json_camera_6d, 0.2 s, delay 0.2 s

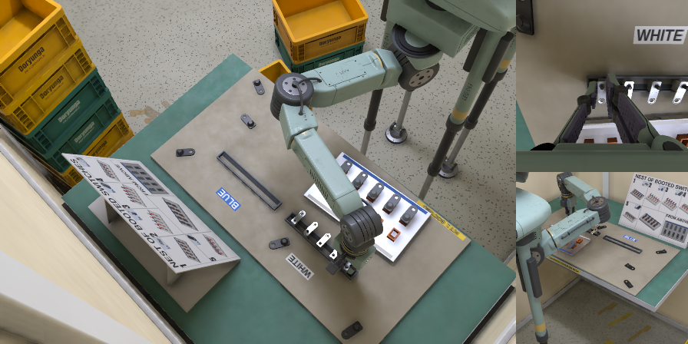R 223 230 1354, 3 48 88, -69 -62 36, 14. Base. Camera 1376, -8 -43 -90
{"arm": {"position": [0.223, 0.230, 1.354], "rotation": [-0.719, 0.620, -0.313, -0.694, -0.622, 0.363], "gripper": 0.014}, "base": [0.000, 0.000, 0.000]}

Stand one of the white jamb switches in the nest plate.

{"arm": {"position": [0.222, 0.228, 1.350], "rotation": [-0.719, 0.621, -0.313, -0.694, -0.621, 0.363], "gripper": 0.007}, "base": [0.000, 0.000, 0.000]}
